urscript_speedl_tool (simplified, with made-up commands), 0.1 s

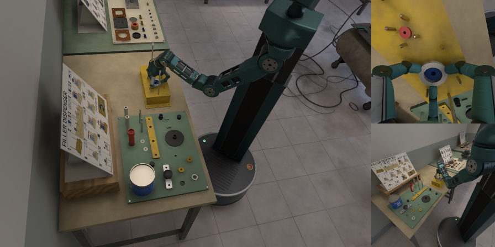R -22 1134 1116, -1 100 0, 69 1 -73, 51, tips 0 -34 141, 29 17 138, -29 17 138. Base. Camera 1974, 11 80 59, 99 -13 0

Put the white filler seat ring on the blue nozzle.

speedl(in_tool([0.001, -0.001, 0.019, 0.00, 0.00, 0.00]), a=5)
rq_move(193)
set_thumb([0.000, 0.000, 0.000])
set_index([0.000, 0.000, 0.000])
set_middle([0.000, 0.000, 0.000])
set_base([0.000, 0.000, 0.00])
